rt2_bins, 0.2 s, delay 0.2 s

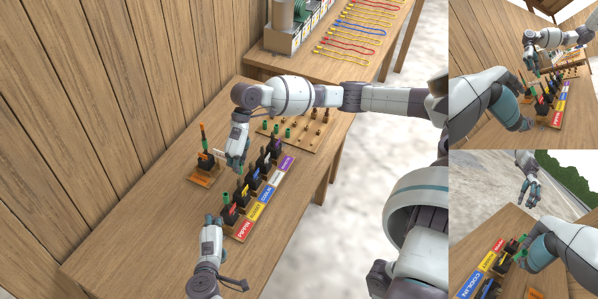R 642 58 228, -1 1 -100, -11 99 1, 7, tips 22 38 153, 24 75 155, 9 55 79. L 540 320 214, 22 -52 -83, -59 60 -53, 68, tips 21 -14 153, 30 -102 155, 6 -102 155. Base. Camera 150 735 1242, 42 -52 -74, -82 -57 -7

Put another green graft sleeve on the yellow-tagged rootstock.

0 128 129 125 128 128 128 255 128 128 128 128 128 128 128 128 128 128 128 128 128 128 128 108 128 128 128 128 128 128 128 128 128 128 128 128
